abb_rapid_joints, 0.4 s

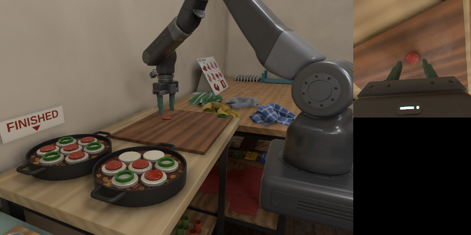R joints 20 56 66 0 58 -2, 606 -270 55, -1 0 -100, -30 -95 0, 55. Torso joints 508. Base. Camera 140 616 320, 41 -87 -29, -91 -42 -1
MoveAbsJ [20.1,55.5,66.4,0.0,58.3,-2.4], vmax, fine, tool0;
g_MoveTo 55.2;
Set_torso [508.2];
Set_base [0.0,0.0,0.0];

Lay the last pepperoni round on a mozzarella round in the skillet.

MoveAbsJ [20.4,56.5,66.2,-0.2,57.4,-2.6], vmax, fine, tool0;
Set_base [-0.1,0.1,0.0];
